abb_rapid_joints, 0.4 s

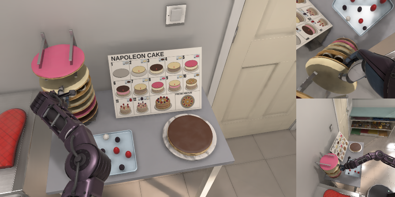R joints 101 9 -104 60 73 -51 -131, 729 15 1056, 97 22 -14, -13 -3 -99, 19, tips 13 24 104, 20 55 106, 5 55 105, -8 34 55, -18 32 50. Torso joints 630. Base. Camera 140 -344 1721, 65 4 -76, 5 -100 -1
MoveAbsJ [101.0,9.4,-103.7,60.1,72.9,-51.0,-131.4], vmax, fine, tool0;
g_MoveTo 18.8;
Set_thumb [13.0,23.6,104.5];
Set_index [19.9,54.8,105.7];
Set_middle [5.2,55.1,105.2];
Set_ring [-7.9,34.1,55.3];
Set_little [-17.6,32.3,50.1];
Set_torso [629.6];
Set_base [0.0,0.0,0.0];

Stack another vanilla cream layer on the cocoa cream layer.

MoveAbsJ [101.0,9.5,-103.7,60.2,72.8,-51.0,-131.3], vmax, fine, tool0;
g_MoveTo 4.3;
Set_thumb [13.0,30.8,104.5];
Set_index [20.0,45.0,105.4];
Set_middle [5.2,47.7,105.3];
Set_ring [-8.0,34.2,54.7];
Set_little [-17.4,32.3,50.2];
